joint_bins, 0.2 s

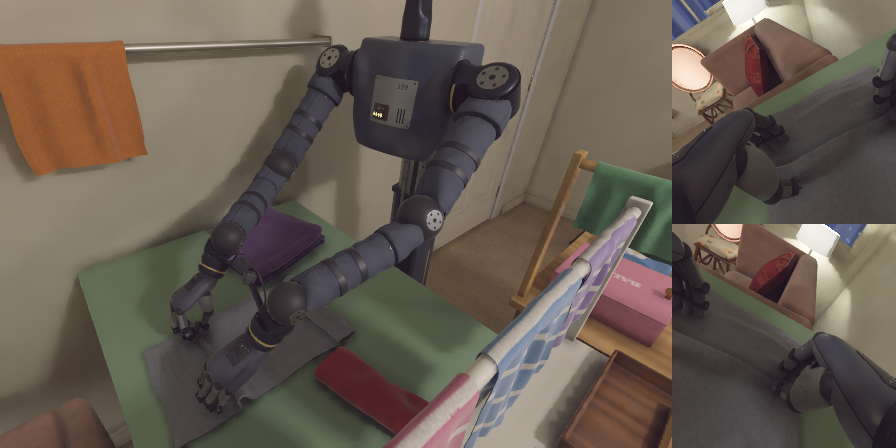R joints 40 6 -42 54 7 -46 51, 696 -74 821, 12 19 -97, 98 -15 9, 1, tips 16 41 123, 20 56 125, 4 56 125, -12 51 122, -28 53 109. L joints 49 2 -31 35 32 -40 7, 723 78 827, 0 -21 -98, -99 15 -4, 47, tips 15 -16 124, 21 -78 125, 4 -78 125, -12 -79 122, -28 -80 109. Torso joints 789. Base. Camera 905 490 1441, -65 -55 -53, -66 75 3

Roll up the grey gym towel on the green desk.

128 128 128 128 128 128 128 0 128 128 128 128 128 128 128 128 128 128 128 128 128 128 128 129 126 129 119 130 137 122 124 128 127 128 128 128 128 128 130 128 128 129 128 128 128 128 128 128 128 128
